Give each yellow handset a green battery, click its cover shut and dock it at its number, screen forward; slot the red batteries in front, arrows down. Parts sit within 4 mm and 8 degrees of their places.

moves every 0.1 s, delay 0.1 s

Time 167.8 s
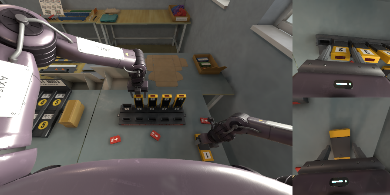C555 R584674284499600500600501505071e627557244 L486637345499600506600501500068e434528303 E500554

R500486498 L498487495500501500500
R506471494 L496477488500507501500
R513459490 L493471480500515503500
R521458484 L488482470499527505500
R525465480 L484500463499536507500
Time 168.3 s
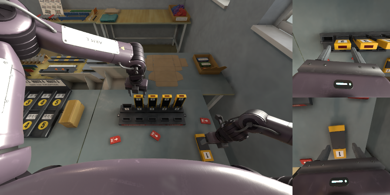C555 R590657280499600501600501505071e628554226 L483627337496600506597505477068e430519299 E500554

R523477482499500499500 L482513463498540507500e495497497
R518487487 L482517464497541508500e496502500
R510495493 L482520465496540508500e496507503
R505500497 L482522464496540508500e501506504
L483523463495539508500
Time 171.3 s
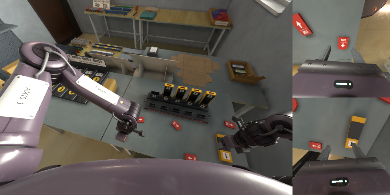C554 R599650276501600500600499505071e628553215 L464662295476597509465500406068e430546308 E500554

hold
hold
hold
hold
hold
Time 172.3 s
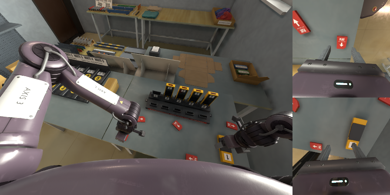C555 R598650275500600500600500505071e626553213 L463662294475597509465499406068e428546306 E500554

R507501492500505500500e497499491 L500502498498500494500e478506495
R516510485501510500500e495501482 L500506498497501489500e461511491
R524519480500514500500e493500480 L501509499495502486500e452515484
R525525479500514500500e495498486 L501508500495501487500e455517482
R522528483500512500500e498499494 L501508500497500489500e465518482
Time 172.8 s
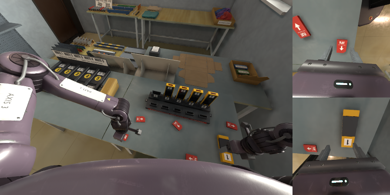C555 R607656268500600500599500488074e624552206 L464665294492600503463499407058e413551302 E500554

R515525488500509499500e499501501 L501506500498500493500e478515487
R508519493501505499500 L500504500e489509494
R503511497 Le497505498
R500505499
R498501499500500500500
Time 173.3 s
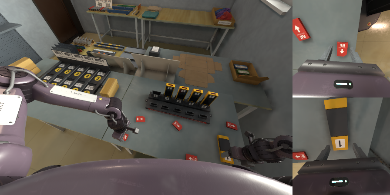C555 R613667264500600500597500477074e624553205 L464667294500600500463500407058e402557296 E500554

hold
hold
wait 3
L500500499
hold
hold
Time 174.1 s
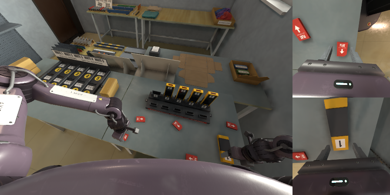C555 R613667264500600500597500477074e624553205 L465668295500600500463500407058e403557297 E500554

hold
R499509499
R498518500e507498521
R498519500e508496525
R498515499500500500483e506497520
R499508499e503499512
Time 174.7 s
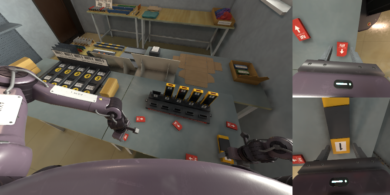C555 R613675264500600500597500477074e626551214 L465668295500600500463500407058e403557297 E500554

hold
hold
R499499499
hold
R499498500501500500500
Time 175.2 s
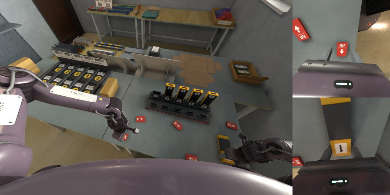C555 R613676264500600500597500477058e627551215 L465668295500600500463500407058e403557297 E500554

R499491501505500499500
R500482503511500497500
R501472506517500496500
R501465510521500495500e475486448
R503463517523500494500e471489450
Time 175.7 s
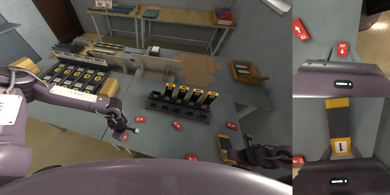C555 R613667266504598519597500477058e619546196 L464668294500600500463500407058e402557296 E500554

R505463523525500494500e475486465
R506467527524500494500e485484483
R507472528523500495490e494487496 L500500501
R506479525519500496490e501491503
R504485517513501497460e505494509
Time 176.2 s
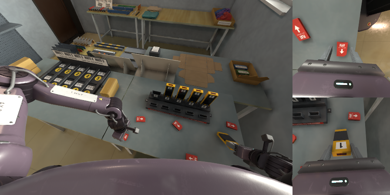C555 R617650280514580558597500477058e612539187 L465668295500600500463500407058e403557297 E500554

R501491509508500498490
R499496502503500499490
R499499499501500499490
hold
R499499499
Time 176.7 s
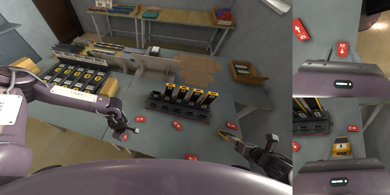C555 R617648284516574565597500477057e613539189 L465668295500600500463500407058e403557297 E500554

hold
hold
hold
R499493500
R496486502500500500500
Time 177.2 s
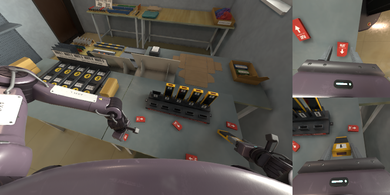C555 R617647284516574565597500477057e613538188 L465668295500600500463500407058e403557297 E500554

R486477512498500501500
R475470524496500502500
R464472530494500502500e512506516
R456478531493500502500e522516529
R452481531493501502500e530522547
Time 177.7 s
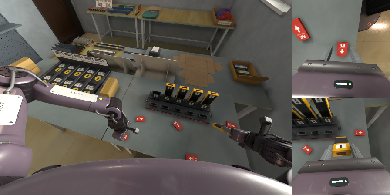C555 R603634297514581557597500476057e618539195 L465668295500600500463500407058e403557297 E500554

R451484530493501502500e532527566
R453486530493500502500
R454487529493500502500
R454488529493501502500
R452489529492501502500
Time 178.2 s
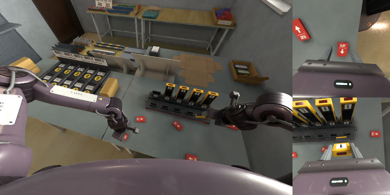C555 R578627313511589544597501475057e628553239 L465667294500600500463500407058e402557296 E500554

R450490529492501503500e479507589
R450491529492500503500e471487579
R452491530492500502500e464475569 Le500501500
R452491531492500502500e458469560
R452492532492500502500e453463551
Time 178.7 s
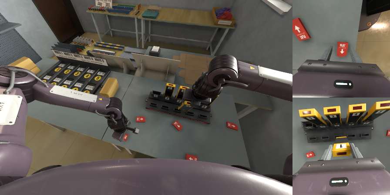C555 R551623330507596529597501474057e612546280 L465668294500600500463500407058e403557296 E500554

R453493533492501502500e448462543
R454493535493501503500e443465536
R455493537493500503500e439470530
R458494539493500502500e437478525
R462496542493500502500e436495523
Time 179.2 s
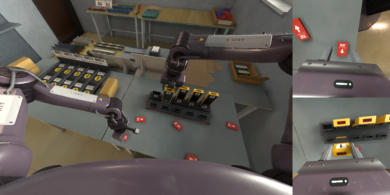C555 R527621350503599513596500473057e581528298 L465668294500600500463500407058e403557296 E500554

R470497544494500502500e439508520
R480501543495501502500e440516516
R492502536497501501500e449515509
R502502526499500501500e463513505
R506501515
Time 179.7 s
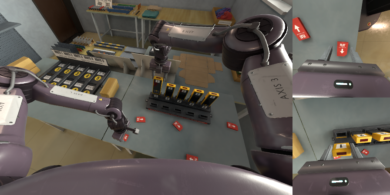C555 R518621371501600503596500472057e554533304 L465668293500600500463500407058e404557295 E500554

R505502504
R502502498
hold
R501499498
hold
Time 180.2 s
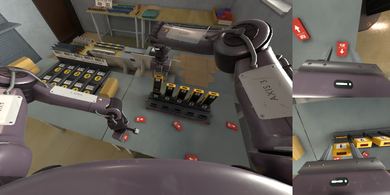C555 R518622373501600504596500472057e552535305 L465668294500600500463500407058e403557296 E500554

hold
hold
R502499497
R503499496
R503499496
hold
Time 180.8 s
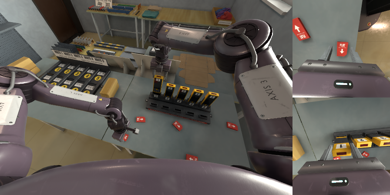C555 R519623373501600504596500472057e553535305 L465668294500600500463500407058e403557296 E500554

hold
hold
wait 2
R504502497500500505500
R506506496501500508500
R505509497501500506500
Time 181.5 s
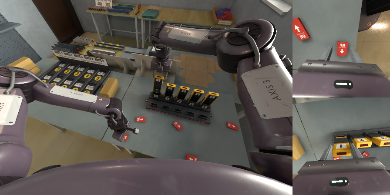C555 R520623373496600504596505472057e560535305 L465668294500600500463500407058e404557296 E500554

R503510497
R504506497
R504502497
R499502498498500496500
R493506499497500491500
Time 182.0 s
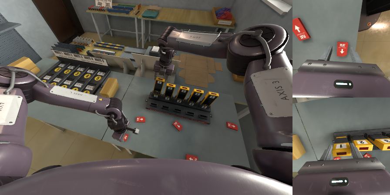C555 R521628372493600504596508472057e560537305 L465668294500600500463500407058e403557295 E500554

R493510499
R496513499
R500514498
R502513497
R501506498
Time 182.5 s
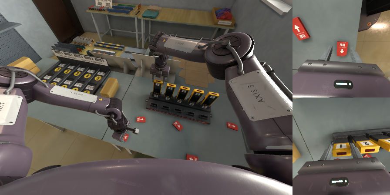C555 R519635373501600502596500472057e551543306 L465668294500600500463500407058e403557295 E500554

R500502498
hold
R500502498500500500500
hold
hold
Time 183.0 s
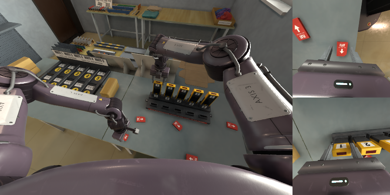C555 R518635373501600502596500472057e550543307 L465668294500600500463500407058e403558296 E500554

L499504499
L497510498500499500500
L497515498
L498517499500499500500
L499514499
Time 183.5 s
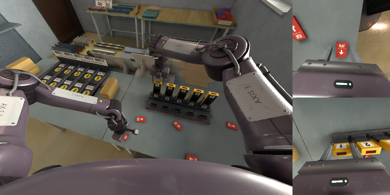C555 R518635373501600502596500472057e550543307 L464673294500600500464500407058e403561296 E500554

R501503498500500500511 L500509500501500500460
L501503500501500500460
L501500499500500499460
hold
hold
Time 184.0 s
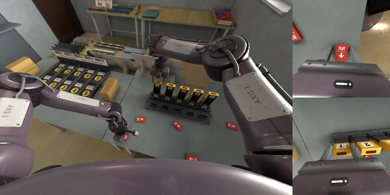C555 R518636373501600502596500472068e550544307 L464676294501600500464500407051e403563295 E500554

L500499499500500501460
R501497497 L500498499500500501490
R501492495 L501494499500500500490
R501486492 L503487501501499499490
R502476482500503499500 L509475513505494498500
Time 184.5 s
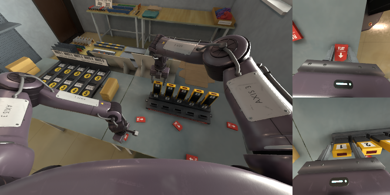C555 R518634372501600502596500472068e552541306 L464675294500600500464500407041e403561295 E500554

R508469470499508498490 L516466526510488497500
R524479461499514497500 L522466533514484494500
R541495456498520495500e544488491 L525468537517481492500e502489502
R550506457498523494500e539489489 L527471538518479490500e505493504
R554510461498523493500e537494488 L527473538519479488500
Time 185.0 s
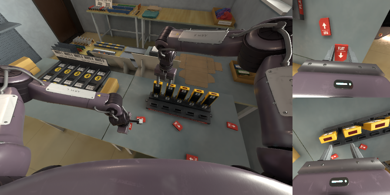C555 R530625355508600500586493450058e574531301 L474658310508597525493525404041e403555296 E500554

R555512463499523492500e537501487 L526475537519479486500
R554513465500523492500e535505486 L526477536518480483500
R554514466500522492500e533507485 L526479534518480481500
R554514468500522493500e531508484 L526479534518481480500
R555516470501521492500e528508484 L526480532518483479500
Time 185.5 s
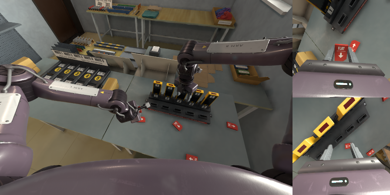C555 R560632336520598494555483418058e595532292 L488645331518578560540550423041e405558297 E500554

R556517471502521491500 L526482531518484477500
R555517472502521492500 L524485530517485475500e531483515
R555517473503521492500e512507490 L523487529517487473500e548476520
R556518475504520491500e522514481 L523489527517489472500e562479519
R553517477504518492500 L522493523516491473500e564497515
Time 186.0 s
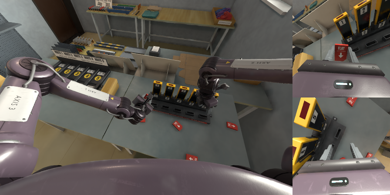C555 R591642321531594487515482403058e609538281 L502637348525544586581540457041e425552305 E500554

R539514482503513494500 L519498513511496480500e534527505
R521507491502507496500 L507500505507498488500e504545497
R511503494501505496500 L496501503506498492500e502538496
R510502495501505497500 L498502503506499493500e511525497
R513505494501505498500 L504503502505499493500e512525496
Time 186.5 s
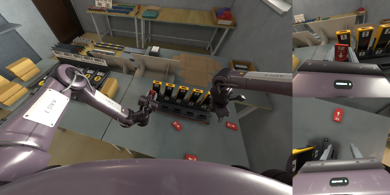C555 R607648315537592485495486401058e614542276 L508636354528521594593520468041e435566305 E500554

R516506494501505498500 L507503501505499493500e509526494
R516505494502505497500 L506502501505499492500e509523494
R519507493502506496500 L504507499505499491500e511526492
R533514490503511494500e507515492 L502520493506499489500e511546482
R547521489505514493500e510523488 L501530488506499488500e509558472
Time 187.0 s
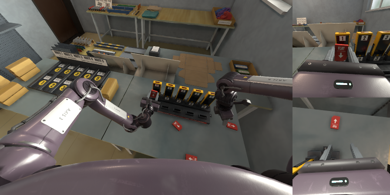C555 R617653312540590483482489402058e617546272 L511640356528508596596508471041e441583300 E500554

R550523493505514493500e506524491 L499528486505499492500e504547473
R543522499504511494500e500521500 L498520488e500529480
R530518504503507496500e496518506 L497511493e497515489
R517512507502503497500e495514508 L497505498e496507494
R507506506
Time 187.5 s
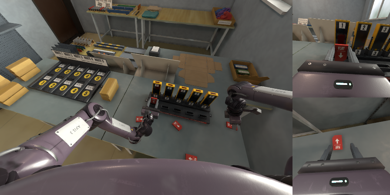C555 R640665311545587480462499408058e617556271 L511652351527500596596500473041e441598291 E500554

R502502502
R500500500
hold
hold
hold
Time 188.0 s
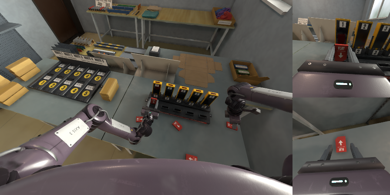C555 R641666312546587480462499408058e617557271 L511652351527500596596500473041e441599290 E500554

hold
hold
R498498499
R497498500
R497498500
hold
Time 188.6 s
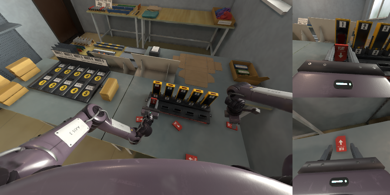C555 R641666313546587481462500408058e617557271 L511652351527500596596500473041e441599290 E500554

hold
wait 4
L498503498
L498507498e498508494
L499509498e498510492
L498509498e499509492
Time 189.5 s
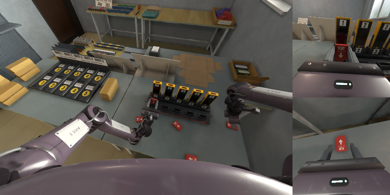C555 R641666313546587480462499408058e617557271 L511654351527500596596500473041e441601288 E500554

L499509498e500508492
L499509499e500508491
L499507499e499507492
L498505499e499506494
hold
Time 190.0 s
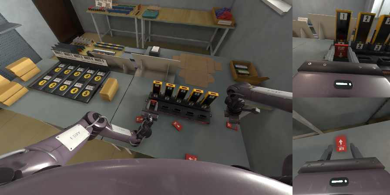C555 R641666313546587480462500408058e617557272 L511659351527500596596500473041e440606284 E500554

hold
hold
hold
R500509500
R501519500500499500500
R501520500e496515503
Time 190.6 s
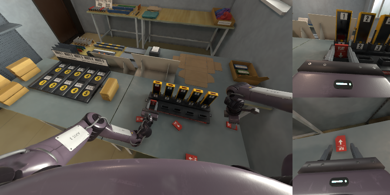C554 R641669314546587481462499407058e616559275 L511659352527499596596500473041e441606285 E500554

R500515501500500500460 L499503497499500500514
R499508500500500500460
R499501500501500500460
R500499499501500500460
R500499500500500500460
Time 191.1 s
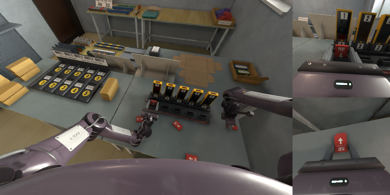C555 R641675313546587481462500407042e615563275 L511659352527500596596500473055e441606285 E500554

R499499500500500500490
R499498499500500500490
R499493500500500500490 L498501492
R497486501501500500500 L496499486498501499500e491502497
R484476502508504499500 L495495479491503492500e473498499
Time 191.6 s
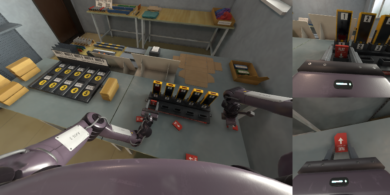C555 R641673313546587481463500407041e616561273 L510658350527500596596500473055e439606284 E500554

R470468502515508498500 L491487478484504483500e456493500
R461468504522512498500 L489484483478504476500e446489497
R459475508527516499500 L490492485474504473500e447485495
R460481510530517502500 L491497488471502473500
R461485512531517504500 L492500488469500474500
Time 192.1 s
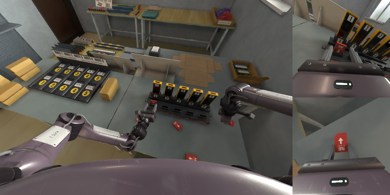C555 R624659317546588505445534424041e624555260 L506654341538524589586454476055e412599283 E500554

R462486511531517506500 L492501487468498475500
R462487510531517508500 L491502485467496477500
R461488509531517511500 L490502484466493478500
R462489510530516513500 L490503485466491480500e476485489
R466491509527513513500 L491505486469491484500e484488493
